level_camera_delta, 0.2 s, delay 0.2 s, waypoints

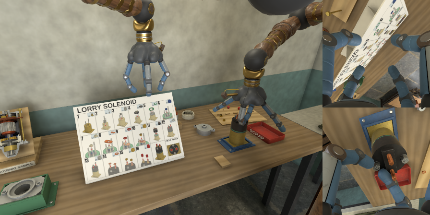R 369 429 726, 5 100 6, 65 -7 76, 18, tips 0 -19 163, 146 0 157, 0 19 163, -146 0 157. L -64 250 713, 0 100 0, 99 0 16, 83, tips 0 51 179, 52 0 179, 0 -51 178, -52 0 179. Base. Camera 569, -1 43 90, 100 3 0

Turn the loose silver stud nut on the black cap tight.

R500500500500500500491t500505500i500500500m500495500r500500500 L500500500500500500501i499500500m500500500r500500500 B500500500
